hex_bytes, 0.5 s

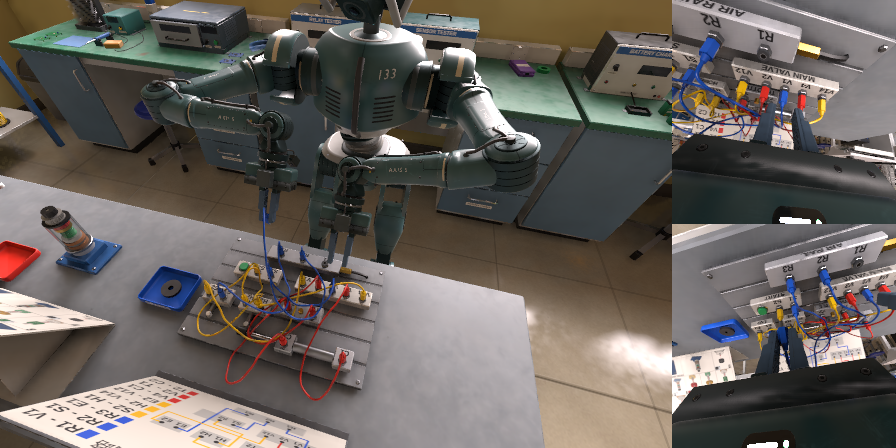R -157 543 513, -15 84 -52, 96 0 -27, 13. L 12 599 429, -17 79 -59, 96 0 -27, 23. Base. Camera 710, 1 74 67, 100 -1 0

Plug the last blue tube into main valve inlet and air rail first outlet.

8DFB498CA7F6720807FF0869B915228039D77E5A1E800800800
